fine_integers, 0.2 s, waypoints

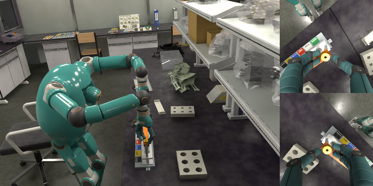R 543 -325 973, 0 0 -100, -82 57 0, 31, tips 0 -25 146, 12 23 146, -12 23 147. L 475 24 972, 0 0 -100, 47 88 0, 31, tips 0 24 146, 12 -24 147, -12 -23 147. Base. Camera 764 -1328 1702, -20 89 -42, 98 19 -8
54339,-32522,97263,-14484,27850,28,3079,0,-2453,14560,1151,2333,14641,-1152,2339,14676,47481,2412,97243,7637,30440,-14,3054,0,2419,14550,1151,-2363,14693,-1152,-2326,14699,0,0,0

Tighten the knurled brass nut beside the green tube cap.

54340,-32538,97276,-14410,27888,25,2130,0,-1853,14560,1152,1733,14641,-1152,1689,14676,47485,2417,97246,7727,30420,-15,2013,0,1719,14550,1151,-1563,14694,-1152,-1776,14699,2,-1,0
